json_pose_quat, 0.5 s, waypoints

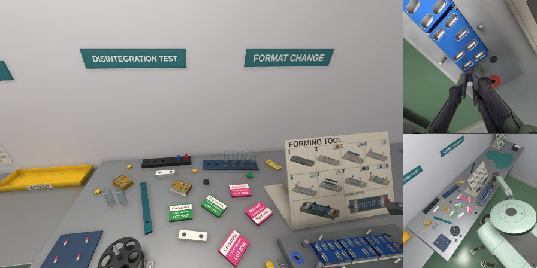R 557 -519 52, -5 -12 -99, 91 -42 0, 9. Base. Camera 243 17 541, 86 14 -49, 16 -99 0
{"arm": {"position": [0.557, -0.519, 0.052], "rotation": [0.037, 0.840, 0.538, -0.053], "gripper": 0.009}, "base": [0.000, 0.000, 0.000]}

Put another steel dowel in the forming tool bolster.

{"arm": {"position": [0.558, -0.519, 0.049], "rotation": [0.033, 0.840, 0.539, -0.051], "gripper": 0.019}}
